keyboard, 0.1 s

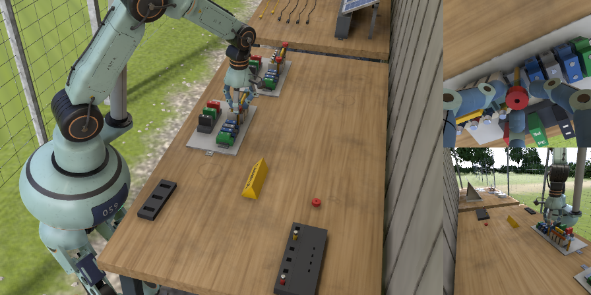R 55 840 1336, 0 100 0, -95 0 -33, 30, tips 0 -23 146, 20 11 146, -20 11 146. Base. Camera 935, 0 60 80, 100 0 0

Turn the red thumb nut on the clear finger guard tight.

> x6 thumb 0 4 0 index -4 -2 0 middle 3 -2 0
